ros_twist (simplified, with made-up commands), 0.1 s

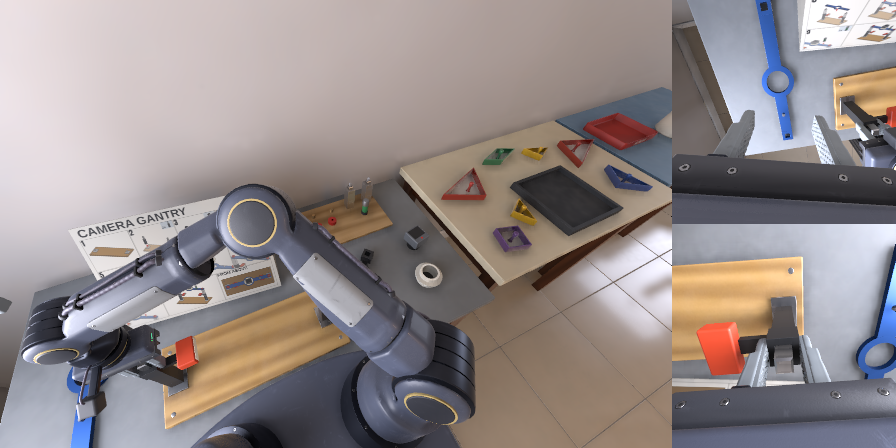R 304 265 151, -1 0 -100, -2 100 0, 31. L 439 441 322, 0 0 -100, -27 -96 0, 62. Base. Camera 42 -28 759, 57 -26 -78, -41 -91 0

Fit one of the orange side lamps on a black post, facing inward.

right_twist: {linear: {x: 0.000, y: 0.000, z: 0.000}, angular: {x: 0.00, y: 0.00, z: 0.00}}
right_gripper: {position: 0.045}
left_twist: {linear: {x: 0.000, y: 0.000, z: 0.000}, angular: {x: 0.00, y: 0.00, z: 0.00}}
left_gripper: {position: 0.062}
cmd_vel: {linear: {x: 0.000, y: 0.000}, angular: {z: 0.00}}
